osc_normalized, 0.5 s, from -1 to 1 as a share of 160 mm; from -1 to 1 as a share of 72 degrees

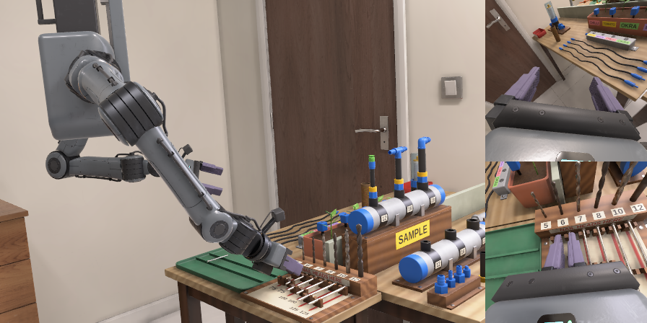R 465 -383 834, 70 39 -60, 48 -88 0, 12. L 375 181 957, 94 -1 -35, -19 -85 -49, 94. Base. Camera 143 -1583 1294, 18 97 -15, 98 -19 -7

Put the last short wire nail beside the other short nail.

[-0.475, 0.619, 0.097, -0.185, 0.360, -0.009, 0.74, 0.000, 0.000, 0.000, 0.000, 0.000, 0.000, -1.00, 0.000, 0.000, 0.000]
